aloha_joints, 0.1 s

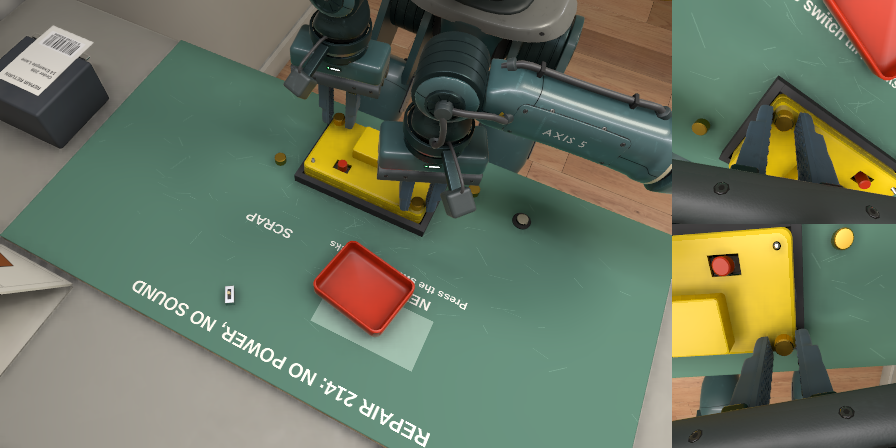R joints 110 28 -113 125 -83 69 -97, 332 -78 60, 1 0 -100, 15 -99 0, 21. L joints 76 28 -76 108 80 -100 101, 407 70 60, 0 0 -100, 40 -92 0, 21. Torso joints 328. Base. Camera 756 134 617, -43 -22 -88, -46 89 0
[1.322, 0.481, -1.332, 1.882, 1.397, -1.749, 1.765, 0.19, 1.918, 0.494, -1.975, 2.174, -1.451, 1.210, -1.697, 0.19, 0.328, 0.000, 0.000, 0.000]

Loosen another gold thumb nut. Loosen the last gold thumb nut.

[1.355, 0.486, -1.370, 1.881, 1.420, -1.721, 1.246, 0.19, 1.930, 0.489, -1.988, 2.175, -1.446, 1.198, -1.182, 0.19, 0.328, 0.000, 0.000, 0.000]
